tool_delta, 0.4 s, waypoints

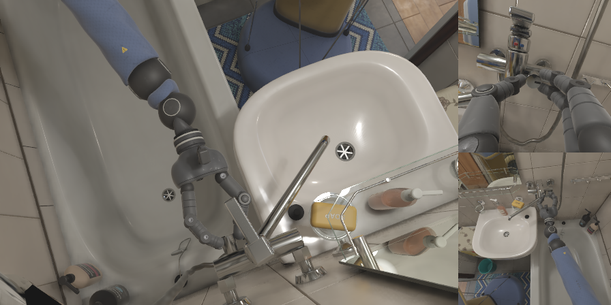R -13 759 4, 37 0 -93, -92 -17 -36, 23, tips 0 -28 177, 15 18 179, -15 17 179. Camera 1880, -1 98 21, 100 1 0

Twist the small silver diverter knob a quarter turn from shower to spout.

R500499501500500491482t500525489i500483493m500484493
